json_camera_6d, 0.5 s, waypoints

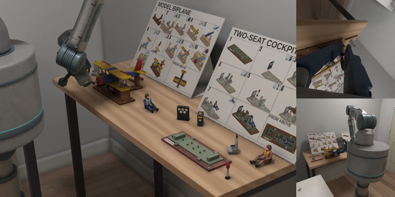R -240 -82 1812, 2 18 98, -51 -85 17, 11. Base. Camera 726, -4 -92 -39
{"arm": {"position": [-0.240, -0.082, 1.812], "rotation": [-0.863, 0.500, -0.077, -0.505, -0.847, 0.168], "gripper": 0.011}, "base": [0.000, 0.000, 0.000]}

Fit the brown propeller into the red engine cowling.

{"arm": {"position": [-0.229, -0.054, 1.832], "rotation": [-0.824, 0.558, -0.095, -0.566, -0.807, 0.167], "gripper": 0.009}, "base": [0.000, 0.000, 0.000]}
